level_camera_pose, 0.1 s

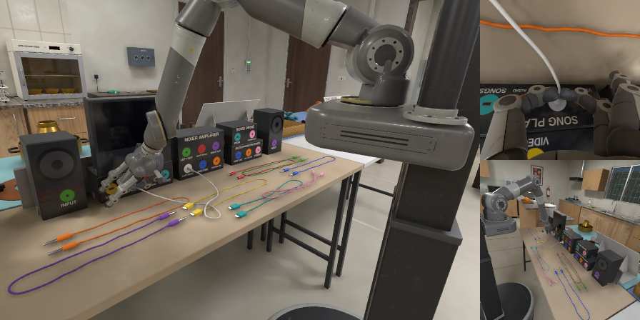R -342 401 832, -45 86 25, -63 -11 -76, 0, tips 0 -13 157, 30 98 175, 0 9 159, -30 95 176. Base. Camera 437, 1 32 95, 100 -4 0
R414600458455586525437489424000t500500500i500500500m500500500r500500500 B500500500

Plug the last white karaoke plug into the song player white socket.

R415600458t500509494i500512493m500485490r500514493
